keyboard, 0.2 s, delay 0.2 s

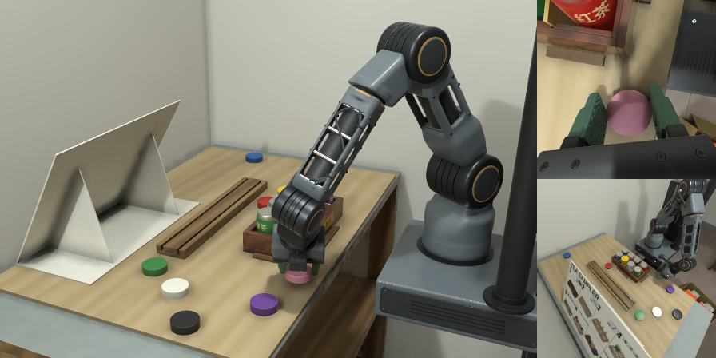R 57 598 1034, 4 85 53, 100 0 -9, 51. Base. Camera 1444, 0 38 93, 100 0 0

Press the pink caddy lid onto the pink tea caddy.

> d8 r32 w38 e12 x10
